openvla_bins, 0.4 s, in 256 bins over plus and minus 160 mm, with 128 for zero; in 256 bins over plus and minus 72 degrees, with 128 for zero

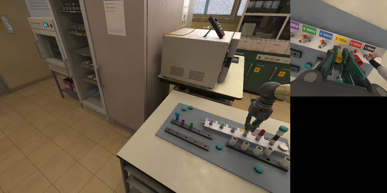R 583 166 752, 2 82 57, 87 26 -41, 14. Base. Camera 672, 0 -83 -56

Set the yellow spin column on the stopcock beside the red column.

128 136 133 128 128 128 17 128 128 128
